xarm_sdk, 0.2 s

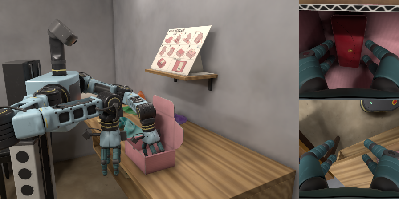R 307 -364 122, 0 0 -100, 2 100 0, 59, tips 19 -37 131, 19 38 131, -19 38 131, -19 -38 131. L 472 -140 25, 17 -5 -98, -40 91 -12, 64, tips 19 40 131, 19 -40 131, -19 -40 131, -19 40 131. Base. Camera 386 -1100 528, 7 97 -24, 100 -7 0
right.set_servo_cartesian([306.9, -363.9, 121.8, 180.0, 0.2, 179.0])
right.set_gripper_position(449)
right.move_thumb(18.6, -37.5, 131.2)
right.move_index(18.6, 37.8, 131.2)
right.move_middle(-18.6, 37.8, 131.4)
right.move_ring(-18.6, -38.1, 131.2)
left.set_servo_cartesian([472.4, -139.6, 25.4, -173.0, 7.8, -155.0])
left.set_gripper_position(488)
left.move_thumb(18.6, 40.4, 131.2)
left.move_index(18.6, -40.0, 131.2)
left.move_middle(-18.6, -40.0, 131.2)
left.move_ring(-18.6, 39.7, 130.8)
base.move(0.0, 0.0, 0.0)

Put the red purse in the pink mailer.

right.set_servo_cartesian([307.0, -363.6, 121.8, 180.1, 0.2, 179.0])
right.set_gripper_position(450)
right.move_thumb(18.6, -37.6, 131.2)
right.move_middle(-18.6, 38.0, 131.3)
right.move_ring(-18.6, -37.0, 131.2)
left.set_servo_cartesian([472.6, -139.5, 46.6, -172.9, 7.8, -155.1])
left.set_gripper_position(502)
left.move_thumb(18.6, 42.3, 131.4)
left.move_index(18.6, -39.4, 131.2)
left.move_middle(-18.6, -39.7, 131.2)
base.move(0.0, -0.2, 0.0)
